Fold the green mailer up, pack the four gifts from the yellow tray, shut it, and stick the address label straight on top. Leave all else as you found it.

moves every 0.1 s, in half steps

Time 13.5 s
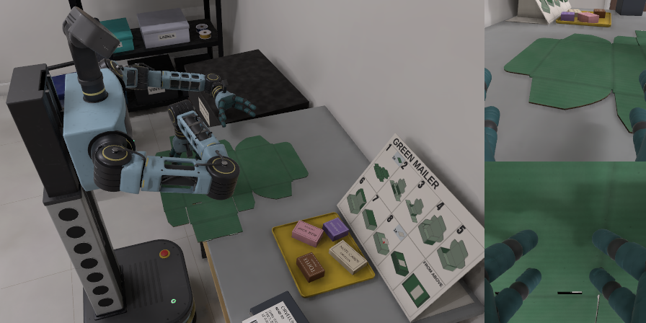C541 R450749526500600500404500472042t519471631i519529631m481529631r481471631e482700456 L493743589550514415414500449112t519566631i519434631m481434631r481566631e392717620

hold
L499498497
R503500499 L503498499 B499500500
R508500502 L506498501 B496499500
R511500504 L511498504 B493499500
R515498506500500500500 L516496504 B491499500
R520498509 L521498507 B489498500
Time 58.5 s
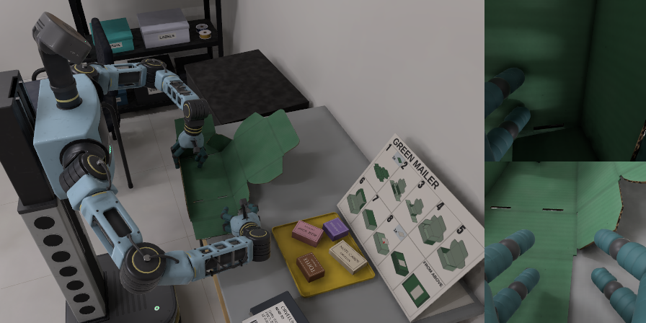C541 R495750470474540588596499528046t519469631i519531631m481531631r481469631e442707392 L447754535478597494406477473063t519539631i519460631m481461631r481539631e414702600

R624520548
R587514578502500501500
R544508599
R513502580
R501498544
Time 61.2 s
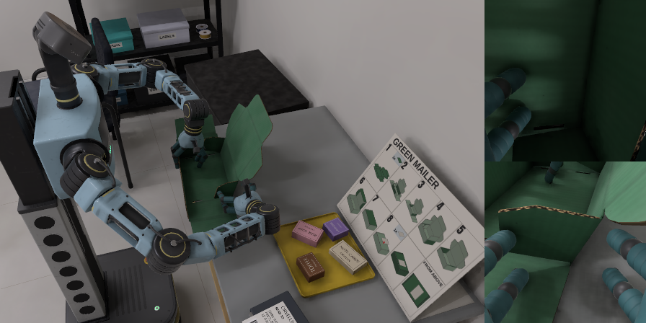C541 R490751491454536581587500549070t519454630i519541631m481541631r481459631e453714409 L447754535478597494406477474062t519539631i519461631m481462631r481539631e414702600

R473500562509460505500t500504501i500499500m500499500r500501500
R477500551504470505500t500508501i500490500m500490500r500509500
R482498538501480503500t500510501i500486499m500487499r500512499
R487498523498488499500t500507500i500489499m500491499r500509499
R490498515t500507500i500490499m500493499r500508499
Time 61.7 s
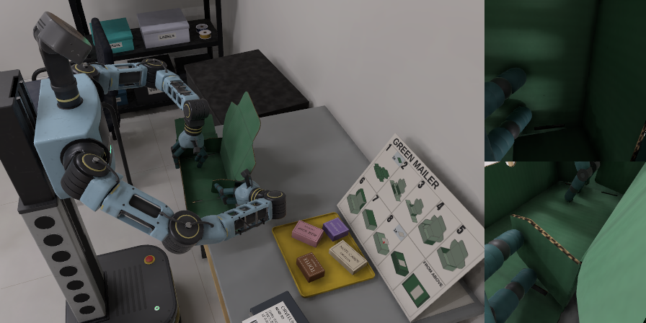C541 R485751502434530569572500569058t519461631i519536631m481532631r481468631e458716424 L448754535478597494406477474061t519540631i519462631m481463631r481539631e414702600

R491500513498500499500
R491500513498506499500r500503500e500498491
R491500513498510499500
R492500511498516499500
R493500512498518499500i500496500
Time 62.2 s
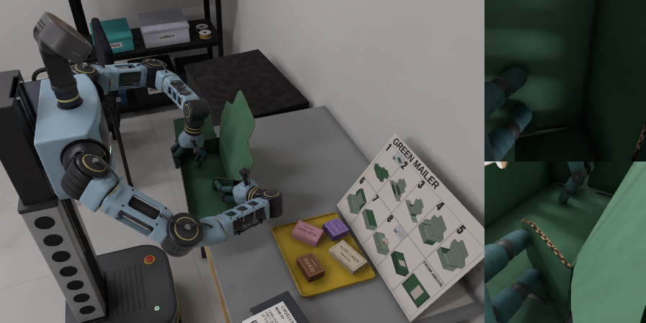C541 R484751504438530573576499565050t519465631i519532630m481528630r481472630e457716421 L447754535478597494406477473061t519540631i519462630m481463631r481539631e414702600

R494500511497520501500r500501500
R497500510500520500500
R498500508500520500500t500507499i500491499m500493499r500507499
R499498506500520500500
R499498506500518500500t500507499i500491499m500493499r500507499
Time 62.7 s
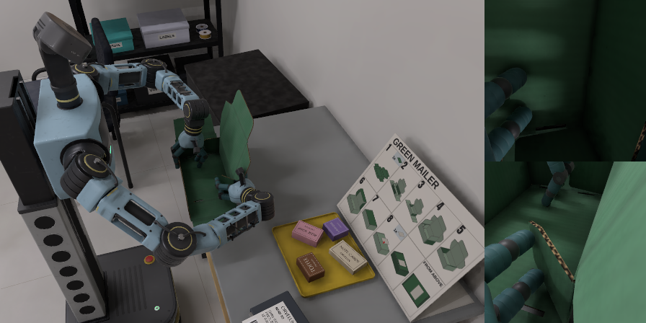C541 R484751507450531581585500553041t519470630i519527630m481524630r481475630e454717414 L447754535478597493406477473061t519540631i519462631m481463631r481539631e414702600

R500498504500518500500t500506499i500490498m500493499r500508498
R500498504500518500500t500506499i500488498m500492499r500509498
R500498504500518500500t500507499i500488498m500491498r500511498
R502498505500518500500t500507499i500487497m500491498r500511498
R502500505500518500500t500507499i500487497m500491498r500511497
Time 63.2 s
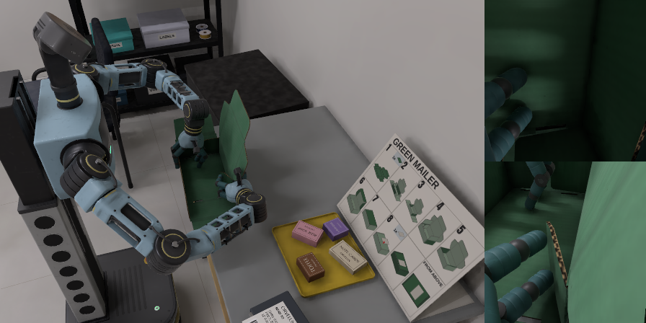C541 R484751508462531587591500540022t519480629i519518629m481515628r481484629e450717409 L447754535478597493406477474061t519540631i519462631m481463631r481539631e414702600

R503498504500516500500t500507498i500487496m500490497r500512496
Rt500507499i500487496m500490497r500512496
R498498499500502500500t500504500i500491498m500494499r500507499
R496498498500494500500t500502500i500492497m500494498r500507498
R495498497501486498500t500491503i500512503m500514504r500488503
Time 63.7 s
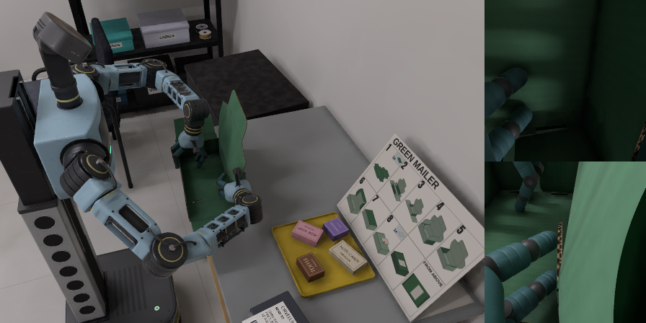C541 R485751508467531589594500535008t519487628i519511629m481510628r481489629e449717407 L447754535478597493406477474061t519540631i519463631m481463631r481539631e414702600

R495498497501482498500i500514503m500516504r500486503
R494500494500480500500t500490502i500517502m500520503r500482503
R496500495500482500500t500494501i500513501m500510501r500486502
R496500495500482500500t500494500i500511500r500491500
R496500495500480500500t500495501i500507500r500498500
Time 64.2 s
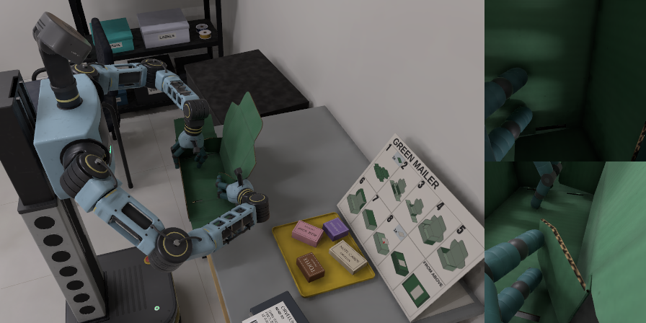C541 R484751507455531584588500547039t519475631i519531631m481527632r481470632e452717412 L447754535478597493406477474061t519540631i519463631m481463631r481539631e414702600

R497500496500480500500t500492500i500507499m500503499r500499499e520492529
R497500496498480499500t500494500i500504499
R498500492498482499500i500502500m500503500
R505498471t500499500i500499500m500502500r500499500
R515494447496498498500t500501500i500496500
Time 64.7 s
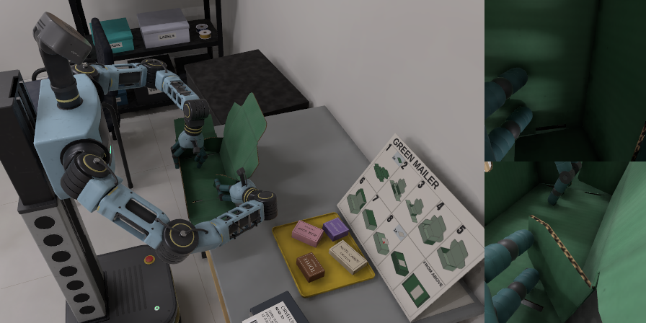C541 R484751504444531577581500559055t519468631i519539631m481530631r481469631e455716417 L447754535478597493406477474061t519540631i519463631m481463631r481539631e414702600

R524492422495506497500t500505499i500493500m500493499r500507499
R528492408495512497500t500510498i500484498m500484497r500515497
R529492402496514495500t500514497i500477496m500478494r500522494
R529492406496514495500t500497501i500495500m500506501r500495501
R520494434496510498500t500492502i500503501
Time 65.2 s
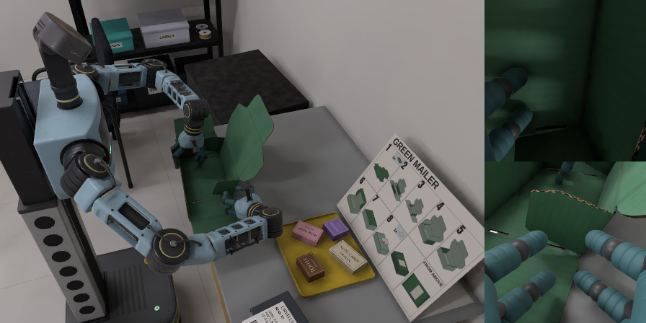C541 R490749485452535580585499552027t519479629i519522629m481515628r481484628e451712405 L447754535478597493406477474061t519540631i519463631m481463631r481539631e414702600

hold
Ri500505501
hold
R499498502
Ri500501500
L500508500 B499500500
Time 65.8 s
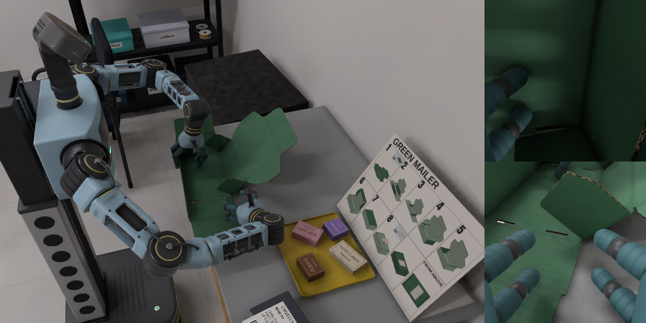C541 R491749481453536581587500550045t519469631i519530631m481531631r481470631e450711403 L447754535478597493406477474061t519540631i519463631m481463631r481539631e414702600

L502508501 B497501499
L506508501 B495502499
L510508503500498504500 B494502498
L514508503 B492502498
L518508505 B490503497
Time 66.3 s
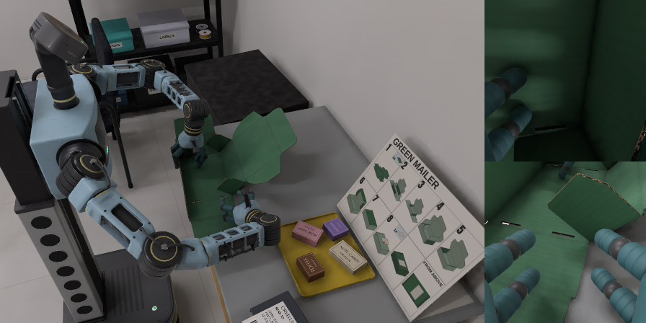C541 R489749480454536581587500550045t519469631i519531631m481531631r481470631e447711403 L447754535478597493406477474061t519540631i519462630m481462630r481539631e413702599

L520508504 B489504497
L522508505501498503500 B488504496
L527508506 B487504496
L528508506 B486504496
L528508506500498504500 B485505496
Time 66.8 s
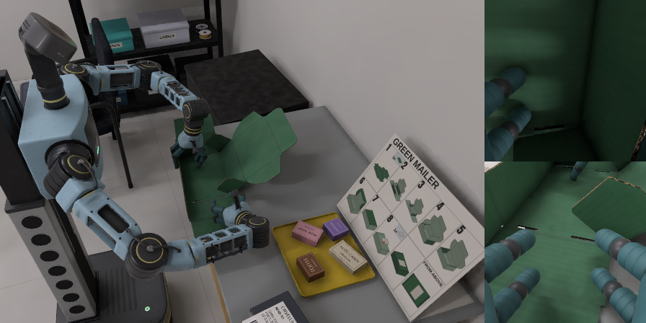C541 R482749479455536582587500549046t519469631i519531631m481531631r481470631e439711402 L447754534478597494406477474062t519539631i519461630m481462631r481539631e409701596

L530508507 B485505496
L530508507 B485505496
L532508508501498503500 B485505495
L530508507 B485505495
L530508507499496502500 B485504496
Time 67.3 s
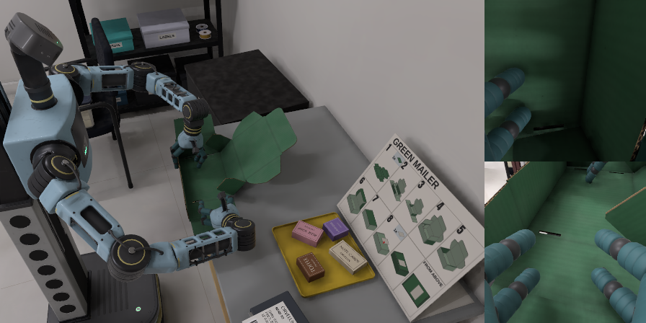C541 R472749477456536583588500547046t519469631i519531631m481531631r481470631e428711401 L447754534478597494406477474062t519539631i519461630m481462631r481539631e405701592

L528508506 B486504497
L527508506 B488504496
L524508506500498504500 B489504496
L522508505 B490503497
L518508505 B491502498
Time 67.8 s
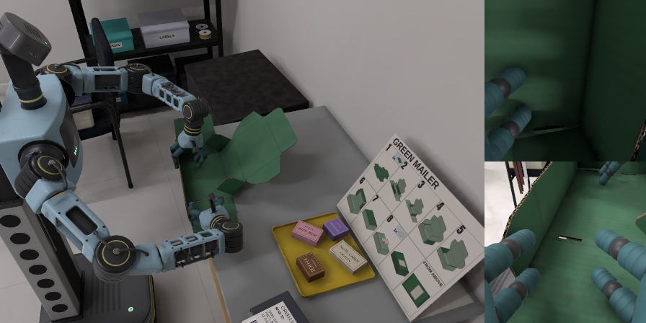C541 R465749476457536583589500546046t519469631i519531631m481531631r481470631e420711401 L447754534478597493406477474062t519539631i519461630m481462631r481539631e402700589

L513508505 B493502498
L510508503 B495502498
L507508504 B497501499
hold
hold
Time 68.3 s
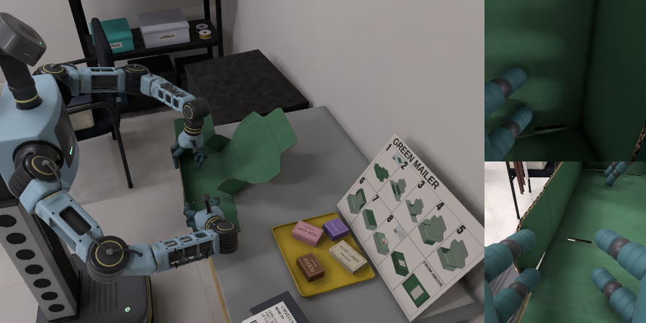C541 R462749476458536583589500545045t519469631i519531631m481531631r481470631e417711400 L447754535478597493406477474061t519540631i519462631m481463631r481539631e400700587

hold
hold
R489500462500506500500 L499502502500500500500
R478502424502512501500
R457504408504520502500 L497504501
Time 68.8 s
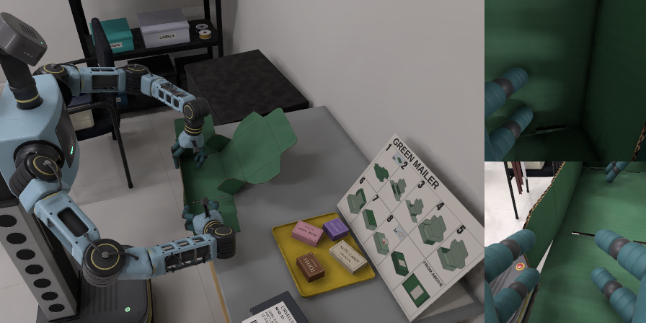C541 R461749470460536585591500542045t519469631i519531631m481531631r481470631e414710396 L448754535478597493406477474061t519540631i519463631m481463631r481539631e400700587

R437504420506524501500 L497506501
R419504453506526501500
R410504489505526503500
R421502536505520503500
R440502568
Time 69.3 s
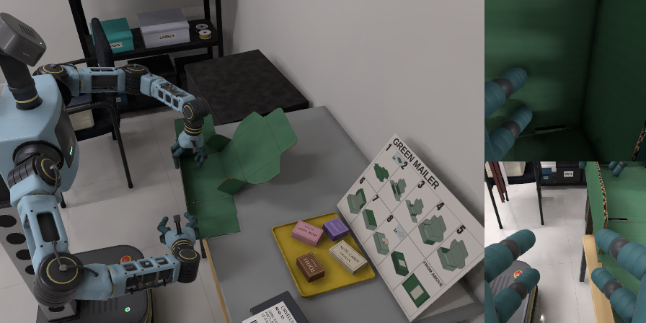C541 R446750462477532592597499524046t519469631i519531631m481531631r481469631e397700379 L447754535478597493406477474061t519540631i519462631m481463631r481539631e400700587

R466500561
hold
R495500513
hold
hold
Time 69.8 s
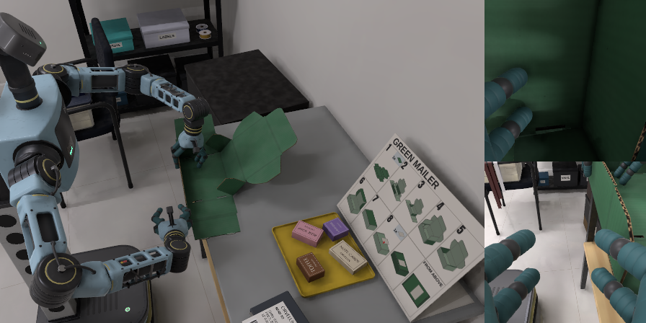C541 R442750469478531593597500523046t519469631i519531631m481531631r481469631e397700379 L447754535479597493406478474061t519540631i519463631m481463631r481539631e400700587

R504502505499502502500
R512504507497502501500t500498500i500502500m500503500r500497500
R522504510
R528502511500502500500t500495500i500505500m500505500r500495500
R529500518500508500500i500505500
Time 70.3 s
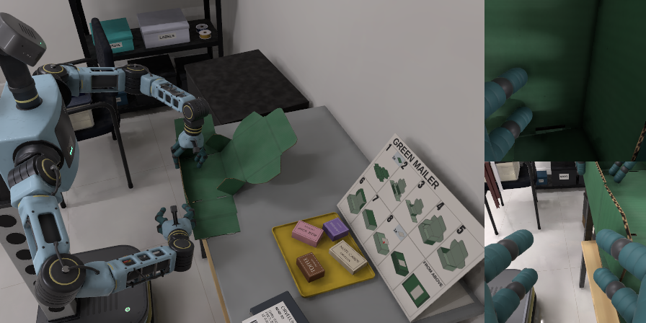C541 R445751471479531593598500522049t519467631i519532631m481533631r481467631e398703381 L447754535479597493406478474061t519540631i519463631m481463631r481539631e400700587

R526498523500516500500t500495500i500508500m500505500r500495500e509502505
R525498534500526500500i500508500r500496500
R523500545500532500500t500495500i500510500m500505500r500494500 Lt500498500i500500501m500500501r500498500
R520500554500536500500i500510500m500504500 L497506501t500508500i500490500m500490500r500508500
R514500562500540500500t500496500i500510500m500504500r500496500
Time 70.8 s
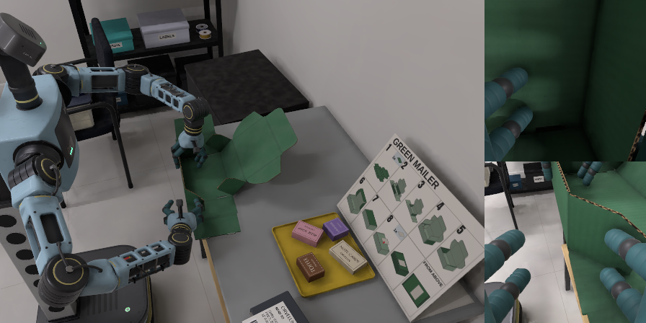C541 R451751478496531595600501504064t519460631i519540631m481539631r481460631e399704382 L448754535479597493406478474061t519540631i519463631m481463631r481539631e400700587

R505500566498542499500e489520503 Lm500490500
R499500568498544499500t500499500 Lt500504500i500490500m500489500r500505500
R495498563501542498500 Li500490500m500489500
R492498555501536498500t500503500i500497500m500498500r500503500 Li500488500m500488500
R494498540501524498500i500495500 Li500488500m500487500
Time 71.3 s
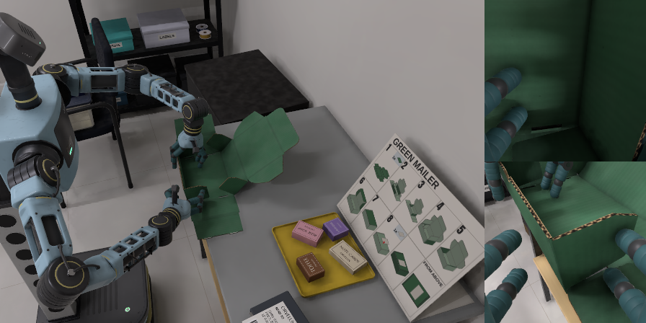C541 R452751492525531591596500473072t519459631i519547631m481542631r481458631e398707383 L447754534479597494406478474074t519548631i519457631m481458631r481548631e400700587

R497498526t500505500i500499500m500495500r500505500 Li500488500m500486500
R500500516t500502500i500495501 Li500488499m500487499
R499500513t500505499i500491500m500492499r500508499 Lm500488499
R500500512499494502500t500506499i500488500m500491499r500509499 Li500490499
R499500511499488502500t500506499i500489499m500491499r500509499 Lm500488498
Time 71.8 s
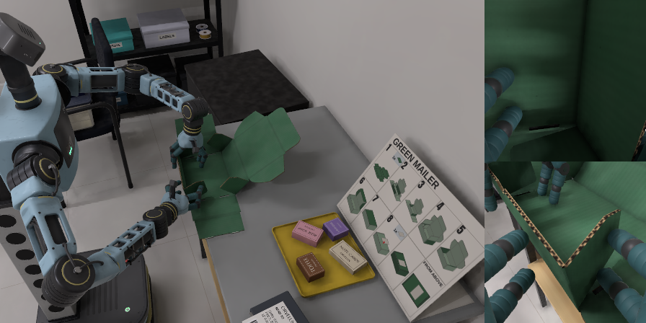C541 R452751496530531590595500469058t519465631i519540631m481534631r481467631e401707384 L447754534479598494406478474080t519548631i519452631m481454631r481548631e400700587

R499500511500484500500t500507499i500490499m500491499r500508499
R498500508500480500500t500506500i500492499m500491499r500507499 Lm500488498
R498500508500480500500t500506500i500493499m500491499r500507499
R496500507500480500500t500506500i500494500m500491499r500506500
R496500507500480500500t500506500i500494500m500492499r500505500 Lm500494499
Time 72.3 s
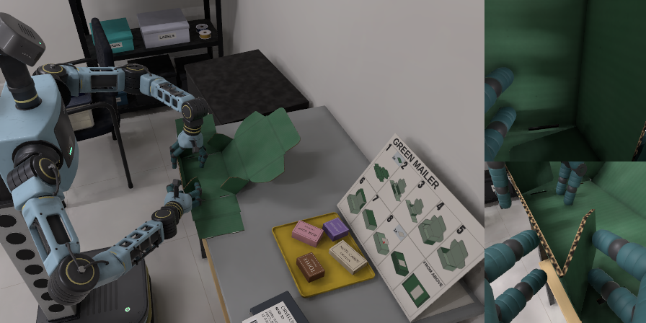C541 R451751498517531594598500483039t519473630i519528630m481526630r481477630e402710386 L447754534479598494406478474081t519549631i519452631m481448631r481548631e400700587

R496498507500480500500t500507499i500493499m500491498r500506499 Lt500499501
R496500507500482500500t500507499i500492499m500489498r500508498 Lm500495500
R494500506500482500500t500508498i500491498m500489498r500509498 Lm500496500
R494500506500482500500t500508498i500491498m500489498r500509498 Lm500497500
R497498505499482502500t500509498i500491498m500489497r500509498 Lm500498500
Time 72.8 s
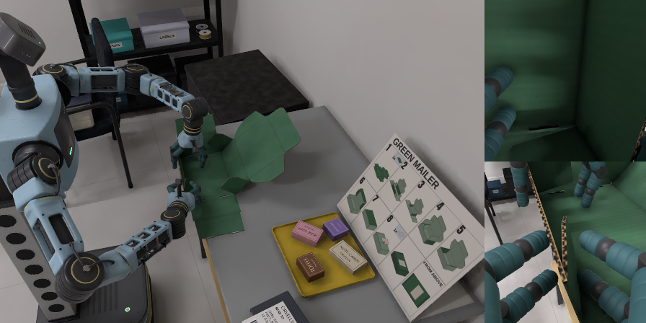C541 R450751499504531595600500496021t519481629i519518629m481517629r481486628e404711389 L447754534479598494406478474080t519548632i519451631m481448631r481548631e400700587

R497498505500482500500t500509498i500492498m500489497r500509498
R495500504500482500500t500509498i500492497m500489496r500508497 Lt500500499m500499500
R494500503500484500500t500509497i500492497m500486495r500508497 Li500492499
R494500503499488502500t500509497i500492497m500483494r500508497 Li500492499m500500501
Rt500509497i500492497m500482493r500509496 Lm500500501
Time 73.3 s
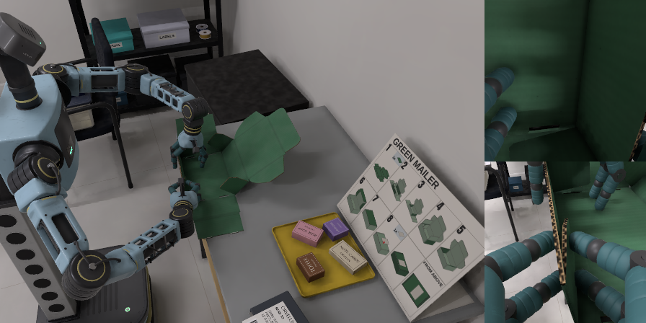C541 R449751499491531595600500510005t519488629i519509627m481514629r481494627e407713391 L447754534479598494406479474079t519548631i519452631m481449631r481548631e400700588

R496500503499502502500t500507498i500494498m500486495r500507497 Lm500501501
R499500502500510500500t500502499i500498499m500496498r500502499 Li500493499
R502500501502514501500t500499500i500501500m500501500r500500499 Lm500501500
R502500501501518503500t500497500i500503500m500503500r500498500 Li500494499m500502500
R503500499501518503500t500500499i500500499m500500499r500500499 Lm500502501
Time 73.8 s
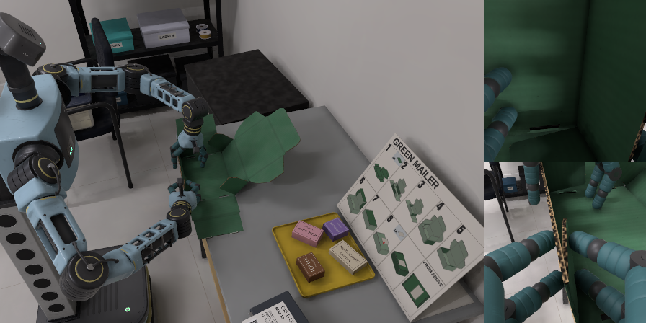C541 R450751499497531595600500504009t519486629i519511627m481515629r481493627e405712390 L448754535480598494406479474081t519548631i519450631m481449631r481548631e400700587

R504500497500518500500t500499500i500502500m500501500r500498500 Lm500503501
R505500498500518500500t500495500i500506501m500505500r500493501 Li500495500
R506500497500520500500t500489501i500512503m500512501r500483503 Li500496500m500504501
R505500496500520500500t500490501i500512503m500512501
R502500496500520500500t500486501i500518503m500510501r500485502 Li500497500m500505501
